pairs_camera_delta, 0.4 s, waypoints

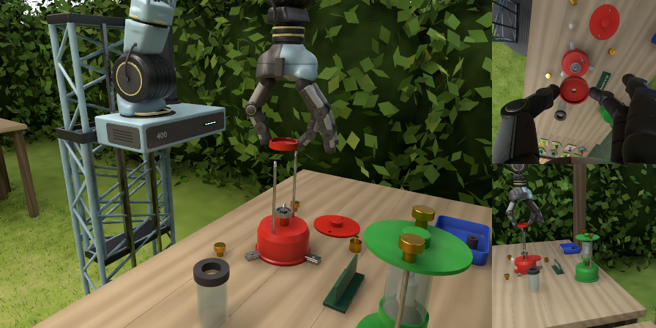R 77 -57 695, -1 95 30, 94 11 -32, 52, tips 0 -38 176, 30 95 176, 0 37 178, -30 95 176. Camera 426, 0 -95 -31

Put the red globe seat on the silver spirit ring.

position x=+8 y=+82 z=+33 rotation rx=+0.2 ry=-0.2 rz=-0.3 grip=-14 thumb thumb_x=+0 thumb_y=+9 thumb_z=-2 index index_x=+0 index_y=+0 index_z=+0 middle middle_x=+0 middle_y=-15 middle_z=-3 ring ring_x=+0 ring_y=+0 ring_z=+0
